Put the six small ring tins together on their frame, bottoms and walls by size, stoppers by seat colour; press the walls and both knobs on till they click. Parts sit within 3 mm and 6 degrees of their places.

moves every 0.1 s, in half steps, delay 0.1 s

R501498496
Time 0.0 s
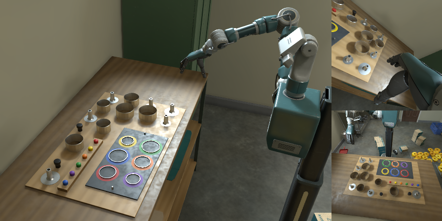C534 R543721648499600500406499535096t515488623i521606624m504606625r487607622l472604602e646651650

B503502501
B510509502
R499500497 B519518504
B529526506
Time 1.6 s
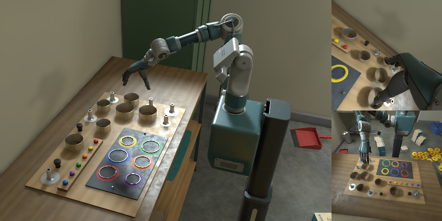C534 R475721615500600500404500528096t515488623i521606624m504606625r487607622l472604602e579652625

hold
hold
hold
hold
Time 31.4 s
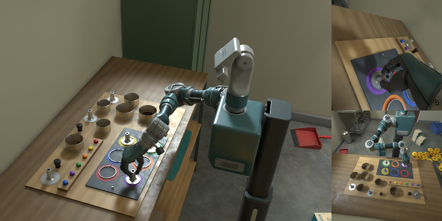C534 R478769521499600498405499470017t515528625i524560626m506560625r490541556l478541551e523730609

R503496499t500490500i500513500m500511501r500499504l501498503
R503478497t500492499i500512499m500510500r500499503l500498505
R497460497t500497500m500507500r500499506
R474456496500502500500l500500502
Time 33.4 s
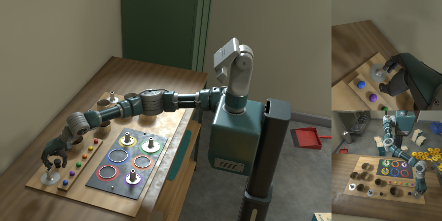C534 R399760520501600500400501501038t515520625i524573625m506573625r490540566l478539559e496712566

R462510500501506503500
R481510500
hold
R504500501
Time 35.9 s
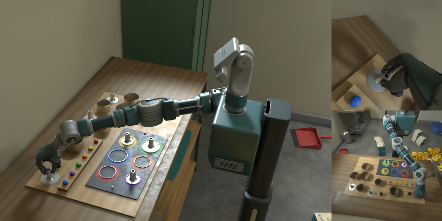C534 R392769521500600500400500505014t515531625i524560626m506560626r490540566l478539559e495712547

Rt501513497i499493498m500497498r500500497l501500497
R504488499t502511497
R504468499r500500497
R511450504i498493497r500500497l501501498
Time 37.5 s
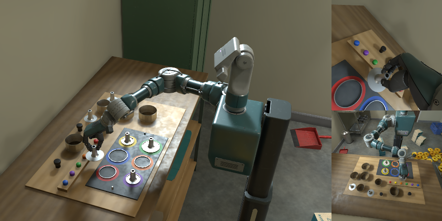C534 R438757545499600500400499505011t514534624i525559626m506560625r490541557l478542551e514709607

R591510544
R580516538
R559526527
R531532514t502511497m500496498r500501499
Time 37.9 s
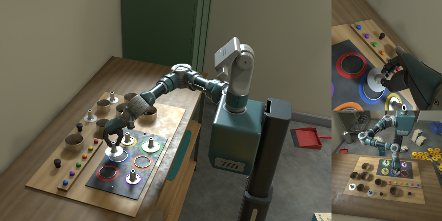C534 R457759555499600500400499505011t515534624i525559626m506560625r490542556l478542551e529711621

R511528504t502509497i498493498
R503512499
Rm500497498
hold
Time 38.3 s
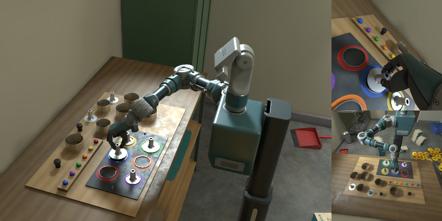C534 R459764556500600500400500505012t515533624i524560626m506559625r490543556l478542551e532713623

hold
hold
hold
R499500497
R497500497
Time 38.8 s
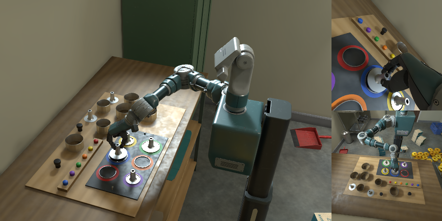C534 R459764556500600500400500505012t515533624i524560626m506560625r490543556l478542551e532713623

hold
hold
hold
R504506499501500504500
R508512501499500508500
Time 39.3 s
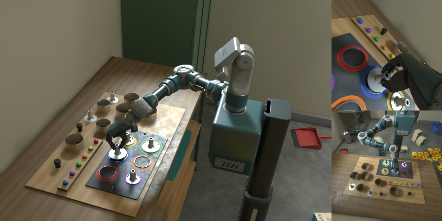C534 R458764556500600500400500505012t515533624i524560626m506560625r490543556l478542551e532713623

R507514498
R503512497
R501512496
R501508498
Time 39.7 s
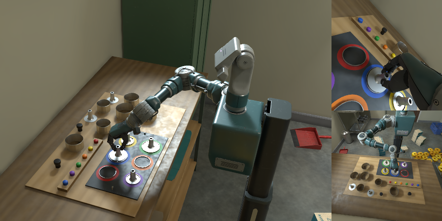C534 R459767556496600499400497504012t515533624i524560626m506560625r490543556l478542551e534715623

R501504498
hold
hold
R501500496t502507498i498494498m500498499
R501502496t501502500i499498500m500499500
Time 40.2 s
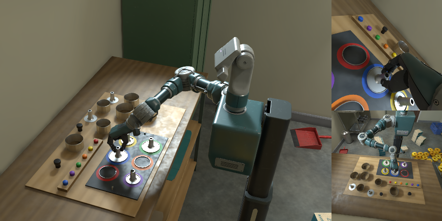C534 R459768556496600499400496505013t515532625i524560626m506560625r490543556l478542551e534716623

Rt500499500i500501500m500501500
Rt500499500i500501500
Rt500498500i500502500m500502500
Rt500498500i500502500m500503500
Rt500495500i500507499m500506500r500499501l500499501
R503496499t500490500i500512499m500512500r500499502l501498503
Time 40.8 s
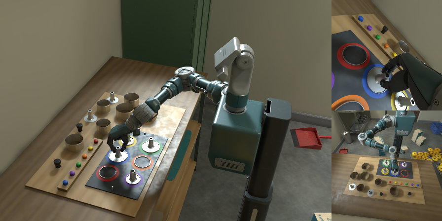C534 R459769556497600499400497505017t515530625i524562626m506562625r490543556l478542551e534716623

R503476499m500509501r500500505l501498505
R496456505i500506500r500499504
R479454533500506500500r500499507
R461466563501512498500l500500502
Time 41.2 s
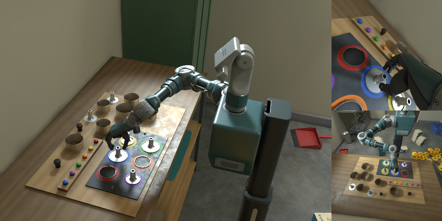C534 R459764557496600499400496505037t515521625i524574625m506573626r490542560l479539555e534714624

R449480582501514498500i499499500r500499504
R445490587500516500500l500500502
R444498589500516500500
R446498590500516500500l500500502
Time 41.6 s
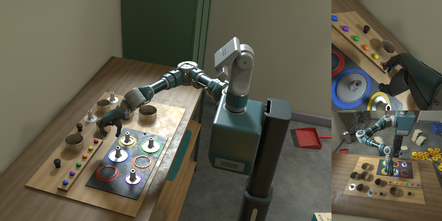C534 R448759573497600499401498515038t515520625i523573626m506573626r490540565l478539557e536710626

R444498589502516501500
R445498587503516499500
R445498587501516498500
R444498589500516500500
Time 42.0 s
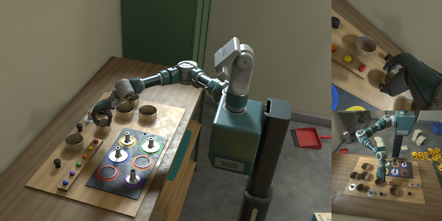C534 R436759593499600500404499526038t515520625i523573626m506573626r490540566l478539559e535709625

R446500590502516501500
R447502586502516501500
R452502579502514501500
R457504568502512501500
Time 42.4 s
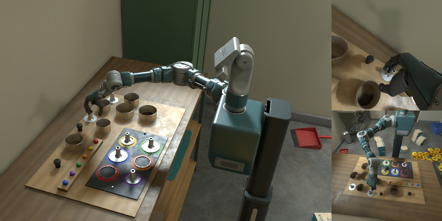C534 R424759613500600500407500538038t515520625i523573626m506573626r490540566l478539559e529708621

R469510551502510501500
R480514531502506501500
R491508514
hold
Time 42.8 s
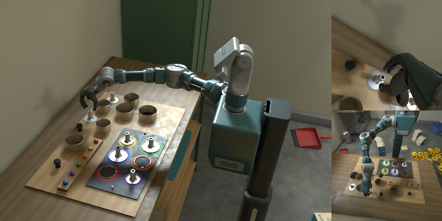C534 R416761626500600500410500544038t515520625i523573626m506573626r490540566l478539559e522709616

R501498496
R501500496500502500500
hold
hold
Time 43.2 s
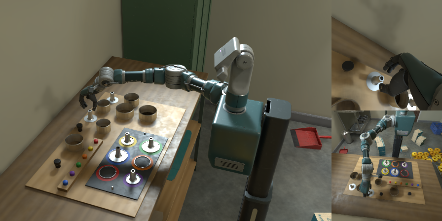C534 R416762626500600500411500545038t515520625i523573626m506573626r490540566l478539559e521709615

hold
hold
R503496497
hold
R503496497
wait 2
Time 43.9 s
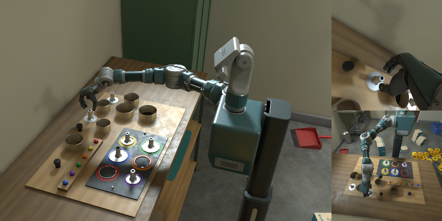C534 R416762626500600500411500545038t515520625i523573626m506573626r490540566l478539559e521709615

R503514499t500503500i500497500m500496500
R504530501t500506500i500495500m500494500
R504536499i500495500m500494500
R503528499t500505500i500494500m500494500
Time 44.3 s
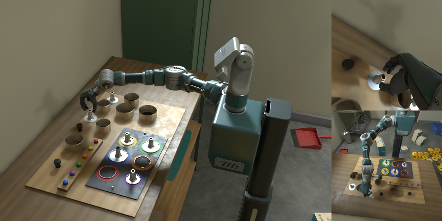C534 R416766627500600500411500545030t515524625i523569626m506568626r490540566l478539559e521710615

R501514496t500505500i500494500m500494500
Rt500505500i500494500m500494500
Rt500505500i500494500m500494500
Rt500505500i500494500m500494500
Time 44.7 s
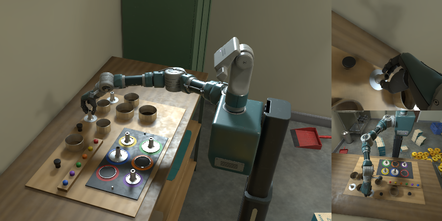C534 R416769627500600500411500545017t515530625i523562626m506561626r490540566l478539559e521712614

Rt500501500i500494500m500499500
Rt500504499i500498499m500497498
Rt501510497i499497498m500495497r500501499l501500499
R503496499t501514496i499496498m500494497r500500497l501500497
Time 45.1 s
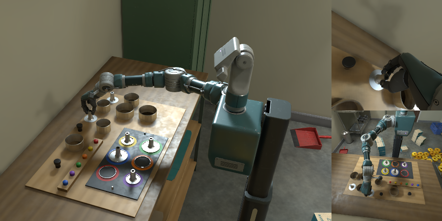C534 R416769627500600500411500545014t515530625i524559626m506559626r490540566l478539559e521712614

R503478497t501511497m500496498
R505454491r500500497l501500497
R511434472m500495498r500500497l501500498
R518426451500498500500r500500497l500500498
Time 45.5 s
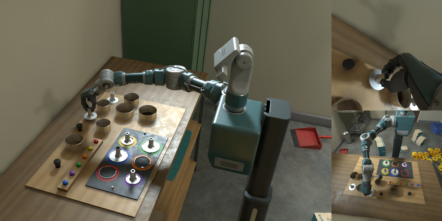C534 R416763626500600500411500545012t515532624i524560626m506559625r490540562l479539556e522710615

R525438428i499494498r500500497l500500498
R530460411500498500500t501511497r500500497l500500498
R535478404500498500500t501513496i499493498m500494498l500501498
R536490400r499501498l500501498
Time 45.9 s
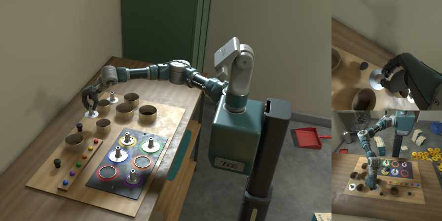C534 R422752610499600500410499544012t515532624i524559625m506559625r491540559l479539553e525705619

R536496400500498500500
R536498400501496498500t502512496m499493497l500501499
R536500400r500501499
R535500398498498499500
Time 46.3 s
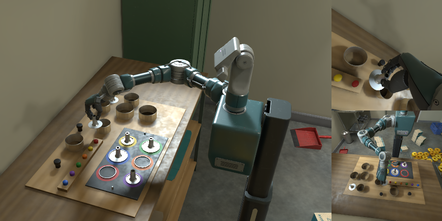C534 R430751589500600501409499542011t515533624i524559626m506559626r490541557l478541552e526705619

R537500398
R536498400500498500500i498493497m500494497r500502499l500501499
R536498400
R536500400501498498500
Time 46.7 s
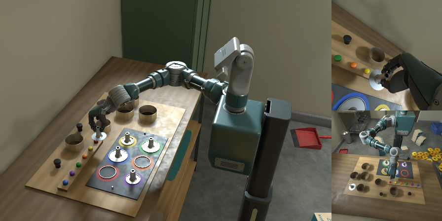C534 R437751567499600500409499541011t515533624i524559625m506558625r490542556l478542551e521705616

R536502400501496498500
R534502400
R536508400
R534518406500498500500
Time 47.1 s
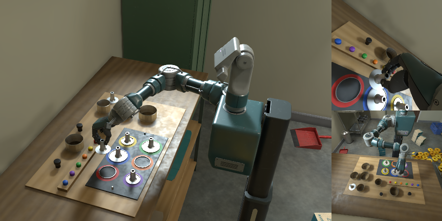C534 R446752543499600501408499540011t515533624i524559625m506558625r490543556l478542550e512706605

R529534421
R521544442
R513544466498498499500
R507540485
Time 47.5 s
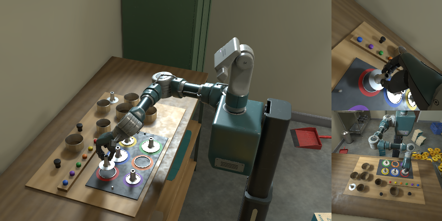C534 R450760531499600501408499539011t515533624i524559625m506558625r490543556l478542550e507710598

R501522496
R501508498
hold
hold
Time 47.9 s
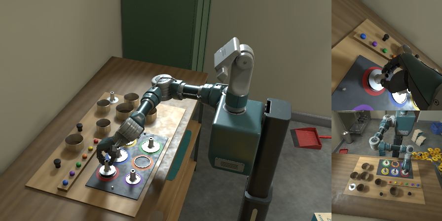C534 R450764530500600500408500538011t515533624i524559625m506558625r490543556l478542550e507713597

hold
hold
hold
R500500500
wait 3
R504506495508500502500
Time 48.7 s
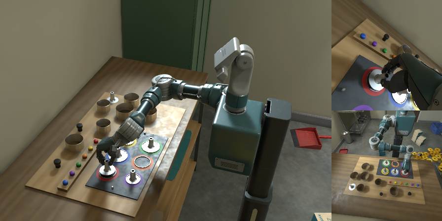C534 R450764530500600500408500538011t515533624i524559625m506558625r490543556l478542550e508713597

R504512493513500504500
R502514492
R501512496
R503510499
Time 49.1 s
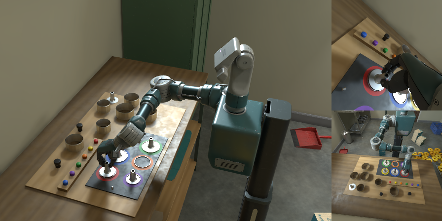C534 R451767530498600506408496538011t515533624i524559625m506558625r490543556l478542550e506714595

R503508499
hold
hold
hold
R501502498t501506499i499496499m500498499
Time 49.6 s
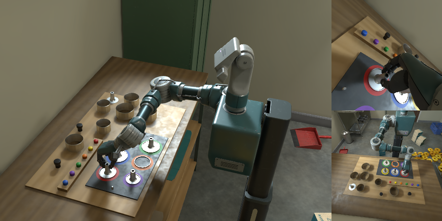C534 R451768530498600505408496538012t515532624i524559625m506558625r490543556l478542550e506714595

Rt501500500i500499500m500499500
Rt500499500i500501500m500501500
Rt500499500i500502500m500502500
R503502497t500498500i500503500m500503500
Rt500498500i500503500m500503500
Rt500492500i500508500m500511500r500498504l500498503
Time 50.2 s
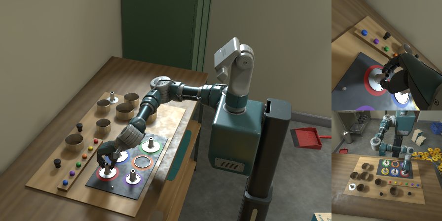C534 R451769530498600505408496538017t515530624i524562625m506561625r490543556l478542550e506714595

R501496498t500491500i500510500m500512500r500499504l500499503
R501476498r500498507l501498506
R500456506l501499503
R499454537500504500500r500500504
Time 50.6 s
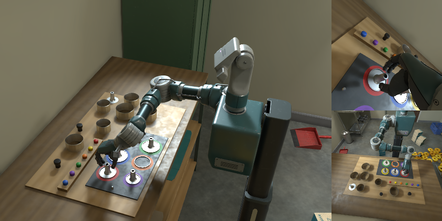C534 R451765530498600505408496538037t515521624i524572625m506573625r490541562l478540555e506713595

R495464574500508500500r500500502l500500502e533488555
R492480596500508500500r500500502e544492565
R492494604500508500500
R492498604498510499500r500500502l500500502
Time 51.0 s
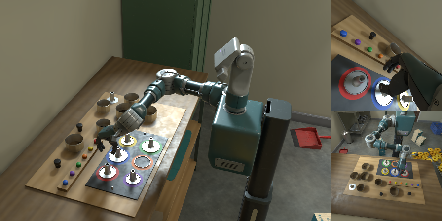C534 R449759547498600505410496543038t515520624i524573625m506573626r490541565l478540558e512710605

R494498605498510499500
R494498605500510500500
R492500604499510502500
R492500604499508502500
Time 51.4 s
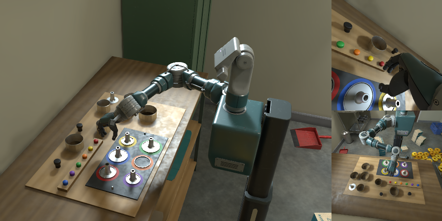C534 R447759570499600504413497549038t515520624i524573625m506573626r490541566l478540559e524708617

R494498605500508500500
R494498605500510500500
R492500604500510500500
R492500604500510500500
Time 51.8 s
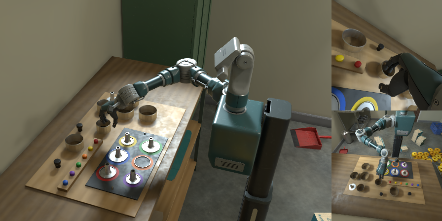C534 R445759594499600503417497555038t515520624i524573625m506573626r490541566l478540559e534706625

R492498604498510499500
R494498605498510499500
R494498605500508500500
R492498604499508502500
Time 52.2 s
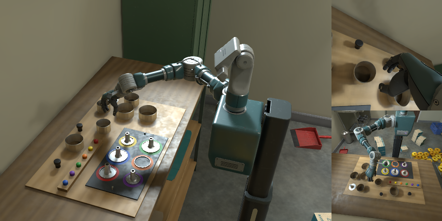C534 R443759620500600502421499561038t515520624i524573625m506573626r490541566l478540559e542705630

R492498604499510502500
R494498605500510500500
R494498605500510500500
R492500604500510500500
